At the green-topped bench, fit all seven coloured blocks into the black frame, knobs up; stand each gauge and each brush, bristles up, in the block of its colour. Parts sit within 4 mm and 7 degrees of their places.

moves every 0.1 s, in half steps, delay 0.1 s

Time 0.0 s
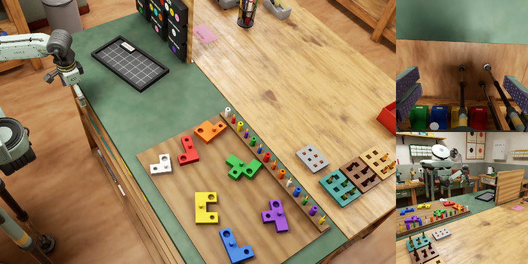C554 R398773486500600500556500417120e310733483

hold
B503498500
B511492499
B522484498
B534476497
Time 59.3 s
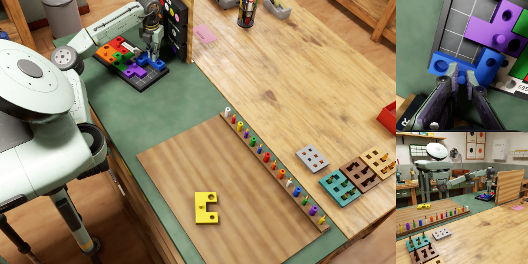C554 R465777548500600500407500536012e396741495

R498508499
R500510500
R500512500
R500512500
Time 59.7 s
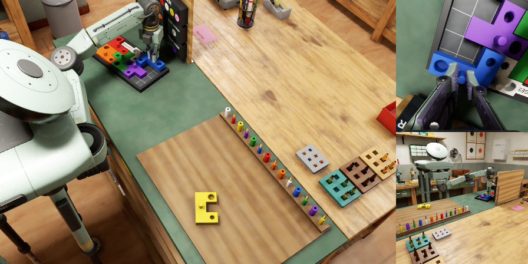C554 R465779548500600500406500535012e396742495

R500512500
R500512500
R500510500
R500512500
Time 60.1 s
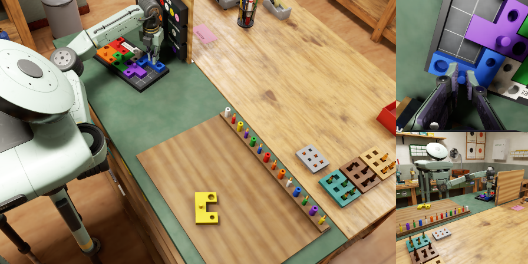C554 R465781547500600500406500535012e395743496

R500512500
R499510502500498500500
hold
R500500500
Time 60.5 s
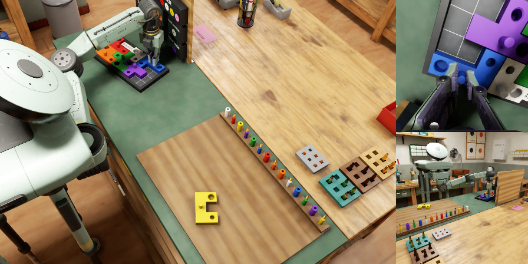C554 R465783548500600500406500534012e395744496

hold
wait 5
R500500500500500500510
R500500500500500500509
hold
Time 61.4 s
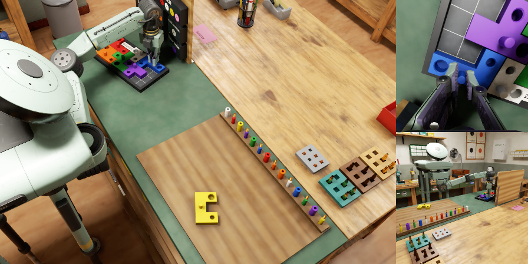C554 R465783548500600500406500534015e395744496

hold
R498494499
R499472497e502480494
R503452490e503470490
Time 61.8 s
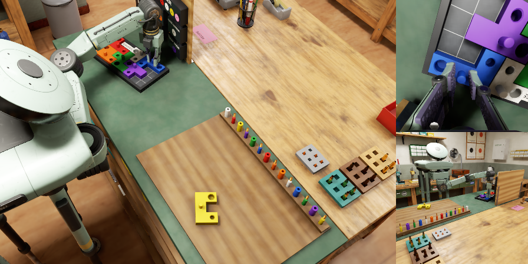C554 R465781547500600500406500534021e395743495

R513450460e497470489
R522464425e487478487
R533476393e480480485
R538486371500500500503e479484487
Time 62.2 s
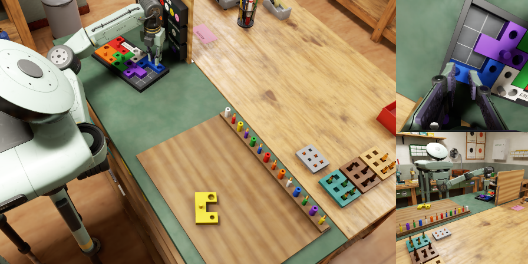C554 R469773534500600500406500534021e393738493

R543494362e487484489
R541496362498498499500e497482491
R541498360e507476492
R541498362e514476494
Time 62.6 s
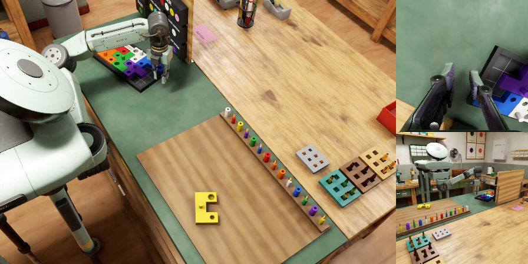C554 R479772502500600501406499533024e391733490

R543498361e526474498
R543498361498500499504e539480504
R543498361498498499500e556494516
R543498362496498499506e567492515
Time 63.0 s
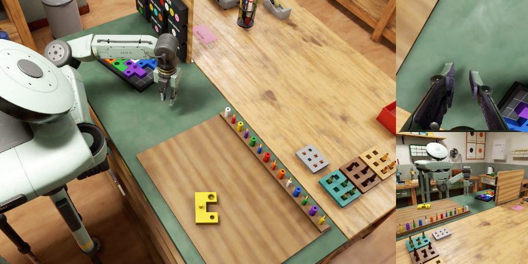C554 R486771477500600501405499533028e399729491

R543498362e584498519
R541498360e598496515
R542498358498500499500e616500512
R542498364e622494500
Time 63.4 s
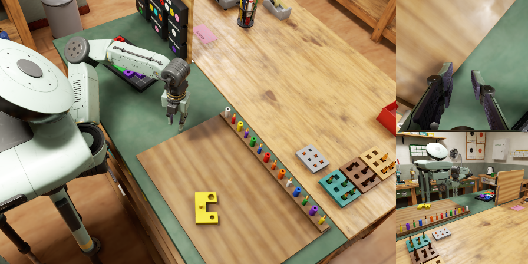C554 R495771449500600501405500532030e418727494

R543498362e639500493
R540498364498498499503e648508483
R541498360498498499503e652504465
R543498362e649502448
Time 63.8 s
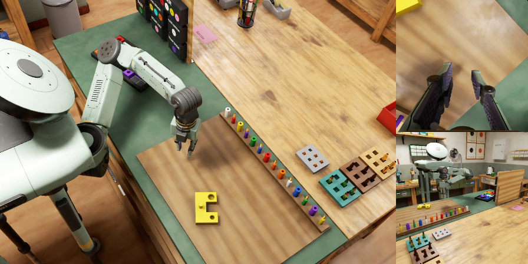C554 R503770421500600501405500531033e448727490

R543498361e646502432
R541500366e634506424
R537504373e623516418
R534510389e601518423
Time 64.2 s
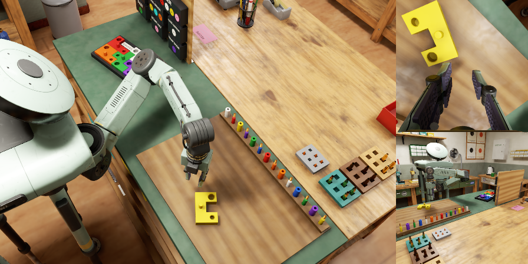C554 R511770394500600501405499531033e476728474

R525520422e564514445
R516524457498498499500
R505516485
R503506497
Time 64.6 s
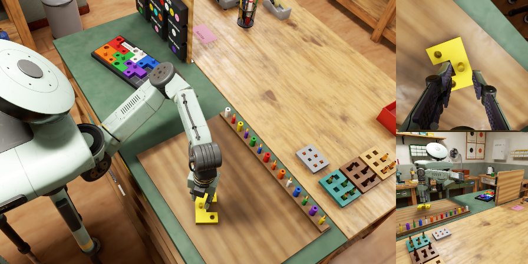C554 R515774382499600501405499530033e486730466

hold
hold
R500522500500502500494
R500544500
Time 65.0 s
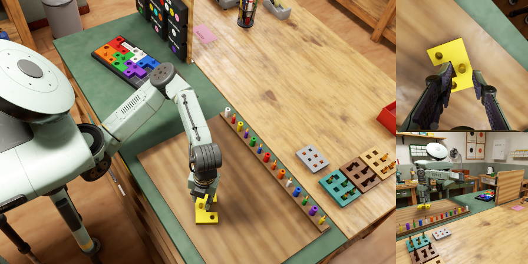C554 R515777382500600500405500531030e486731466

R502546501500502500500
R502534501498502499480
R499518502
R499506502500500500500
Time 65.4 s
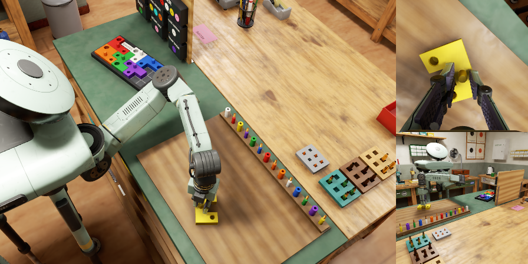C554 R515783383500600500405500532017e487735468

R500500500
hold
hold
R500496500
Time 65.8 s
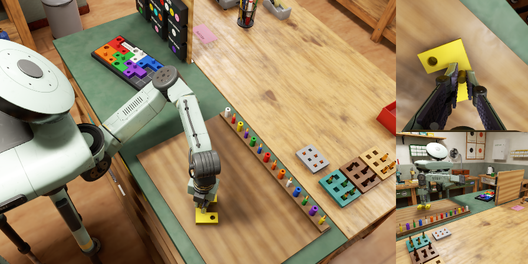C554 R515783383500600500405500532012e487735468

R499478504500498500504e491484501
R493460515500494500500
R482458549500478500500
R468468584500460500500e427486564
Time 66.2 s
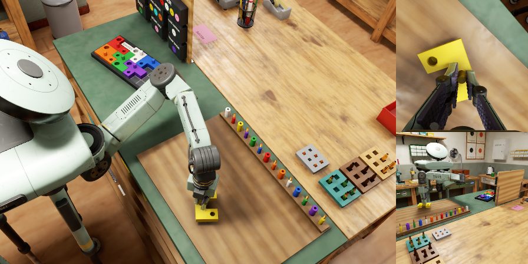C554 R513777386500600500403500526012e483732471

R459480613500448500500e398492582
R454488624500442500500e382502586
R453496626501440503500e374508579
R451498631501438503500e364512569
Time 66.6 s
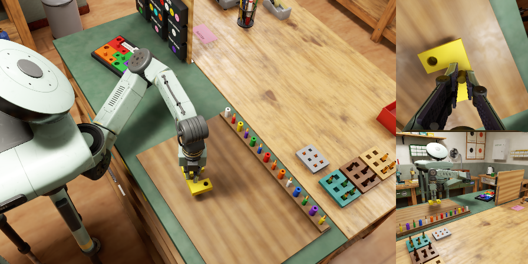C554 R504774411501600499401501486012e459732488

R451498631501438503500e362516556
R451496631502438501500e359520545
R451498631502438501500e360522530
R452498629501440503500e366522518
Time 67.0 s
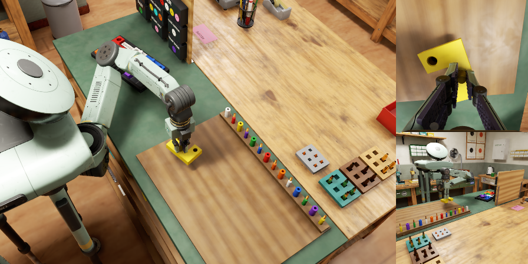C554 R494774438501600500416500445012e430736498

R452498629501438503500e370518506
R451496631502438501500e363490483
R450498633502438501500e370484473
R452496629502440501500e395494472
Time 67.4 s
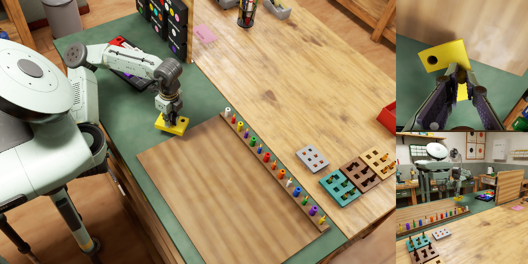C554 R484773464500600499448500415012e403737496

R451498631502438501500e416504475
R451498631502440501500e432506476
R450498633502438501500e444504478
R452498634502438501500e456498479
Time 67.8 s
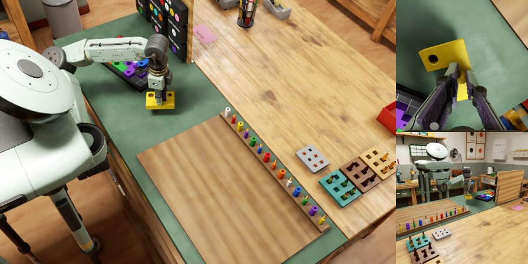C554 R474773491500600499488499401012e387738491

R453498632502438501500e470496484
R454500630502440501500e480498489
R454506622502444501500e489500494
R460512609502450501500e496502499
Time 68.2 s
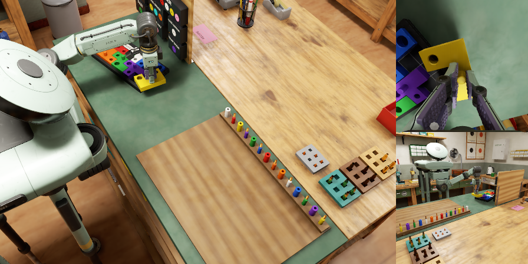C554 R463773520500600499535499406012e382738488

R473520577502464501500e499506502
R486524544502478501500e499506502
R496518518
R498506506
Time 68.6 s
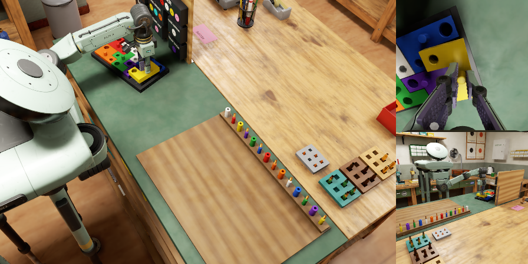C554 R460777528500600499547499412012e382739489

hold
hold
R502500501500498500500
R501500498500492500500
R501502498500486500500
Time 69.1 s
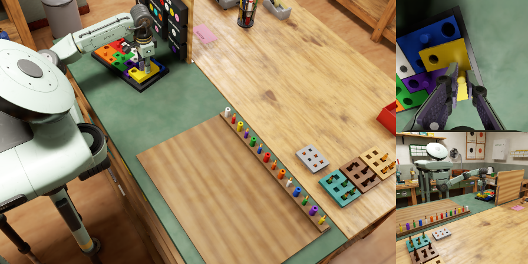C554 R460777528500600500551500414012e382739489

R501506498500488500500
R500510500
R500512500
R500512500
